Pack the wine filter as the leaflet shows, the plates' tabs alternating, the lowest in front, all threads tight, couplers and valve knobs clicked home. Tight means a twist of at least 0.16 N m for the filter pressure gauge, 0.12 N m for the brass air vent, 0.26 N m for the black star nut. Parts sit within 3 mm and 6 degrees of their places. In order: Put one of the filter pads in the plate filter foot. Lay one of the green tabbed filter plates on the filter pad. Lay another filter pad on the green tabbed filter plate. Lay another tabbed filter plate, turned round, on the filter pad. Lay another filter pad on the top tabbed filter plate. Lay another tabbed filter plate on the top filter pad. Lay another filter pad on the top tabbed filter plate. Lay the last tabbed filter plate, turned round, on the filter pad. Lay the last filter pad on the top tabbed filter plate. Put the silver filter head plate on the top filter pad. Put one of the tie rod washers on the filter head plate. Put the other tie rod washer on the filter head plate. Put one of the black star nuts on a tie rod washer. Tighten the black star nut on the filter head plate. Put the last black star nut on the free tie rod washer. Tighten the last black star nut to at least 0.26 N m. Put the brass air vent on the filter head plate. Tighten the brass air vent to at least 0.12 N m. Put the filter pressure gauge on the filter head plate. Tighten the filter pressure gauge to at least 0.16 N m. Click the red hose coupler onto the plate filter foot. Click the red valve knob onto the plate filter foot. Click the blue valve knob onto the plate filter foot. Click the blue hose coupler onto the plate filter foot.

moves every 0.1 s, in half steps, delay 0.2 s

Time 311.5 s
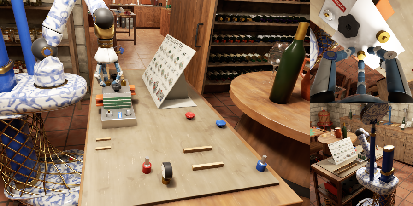C527 R452586457500600500553500415035t500475646i522512646m478512646e407492518

hold
R500500500500502500500t500502500i498499500m502500500
R500500500500504500500t500504500i496498500m503498500
R500500500500506500500
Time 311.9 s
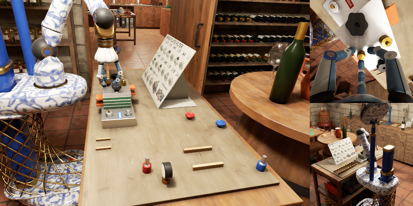C527 R452586457500600500562500421035t500475646i522512646m478512646e406491517

R500500500500506500500t500504500i496498500m503498500
R500500500500508500500t500504500i496498500m503498500
R500500500500514500500i496498500m503498500
R500500500500528500500t500504500i496498500m504498500
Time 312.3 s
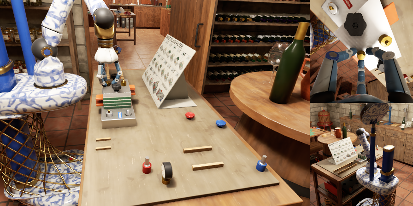C527 R452586457500600500559500419026t500479646i518510646m481511646e407491517

R500500500500544500500t500504500i496498500
R500500500501574502500t500499500i496497500m504498500
R499500498501598502500t500504498i493496496m506496497
R500500500500610500500t500515492i479489486m519488487
